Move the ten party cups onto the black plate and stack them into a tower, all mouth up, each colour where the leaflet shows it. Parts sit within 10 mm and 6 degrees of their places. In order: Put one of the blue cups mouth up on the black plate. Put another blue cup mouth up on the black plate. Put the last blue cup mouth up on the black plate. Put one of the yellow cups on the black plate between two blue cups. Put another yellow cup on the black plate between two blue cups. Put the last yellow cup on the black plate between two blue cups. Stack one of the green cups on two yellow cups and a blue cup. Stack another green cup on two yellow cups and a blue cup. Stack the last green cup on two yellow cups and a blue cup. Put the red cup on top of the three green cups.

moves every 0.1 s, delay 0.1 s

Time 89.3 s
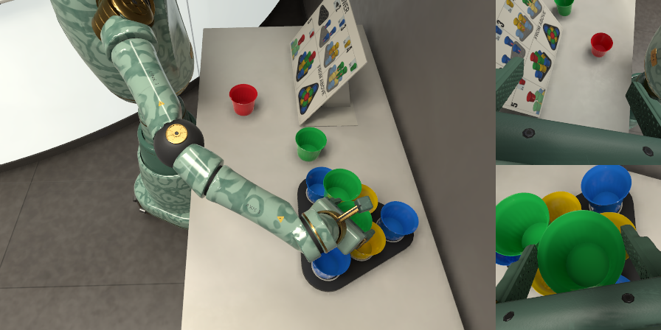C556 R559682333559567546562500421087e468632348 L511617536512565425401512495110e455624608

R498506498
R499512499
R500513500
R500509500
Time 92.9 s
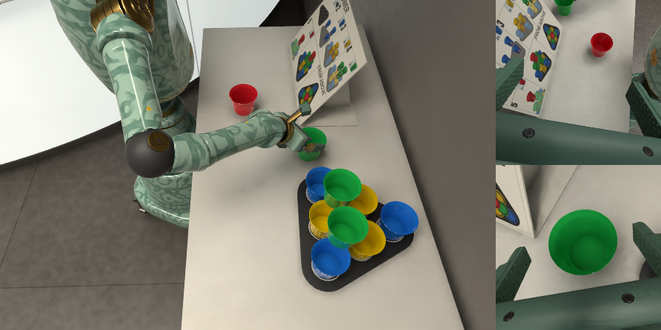C556 R543698406561566545559500419110e456632343 L511617536512565425401512495110e455623608

R506510504e508507504
R511520508
R512523509
R510519507
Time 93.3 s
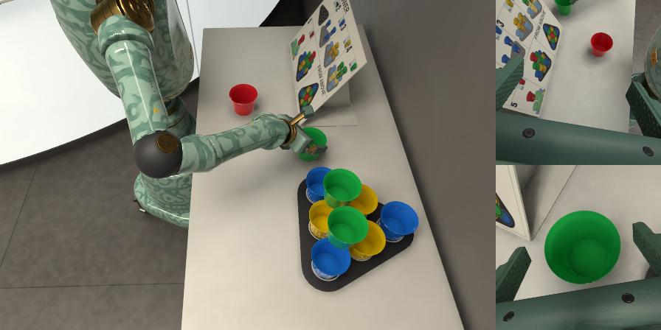C556 R546703408561565545559500419110e458635345 L511617536512565425401512495110e455624608

R507513505
R504508503
R501504502
hold
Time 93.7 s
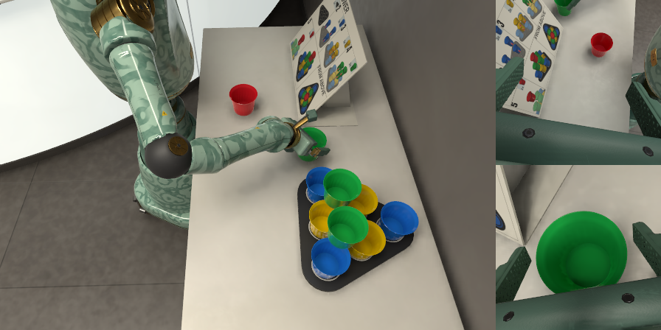C556 R549708410561566545559500419110e462641348 L511617536512565425401512495110e455624608

hold
R500499500500500500472
hold
R500500499
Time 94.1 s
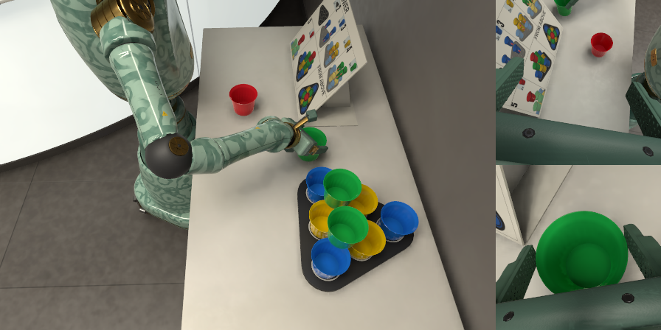C556 R549708410561566545559500419090e462641348 L511617536512565425401512495110e455624608

hold
hold
hold
R505489496500504500500
